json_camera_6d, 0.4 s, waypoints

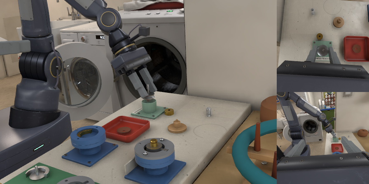R -254 -87 609, 46 -18 87, 89 11 -45, 110. L 27 -3 937, 48 87 -3, -60 31 -74, 34. Camera 368, -8 -94 -32
{"right": {"position": [-0.254, -0.087, 0.609], "rotation": [0.012, -0.977, -0.211, 0.887, 0.108, -0.450], "gripper": 0.110}, "left": {"position": [0.027, -0.003, 0.937], "rotation": [0.634, -0.377, -0.675, -0.603, 0.306, -0.737], "gripper": 0.034}}

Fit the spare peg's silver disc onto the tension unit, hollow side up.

{"right": {"position": [-0.254, -0.087, 0.609], "rotation": [0.011, -0.978, -0.210, 0.887, 0.107, -0.450], "gripper": 0.110}, "left": {"position": [0.026, -0.004, 0.936], "rotation": [0.634, -0.376, -0.675, -0.603, 0.306, -0.737], "gripper": 0.049}}
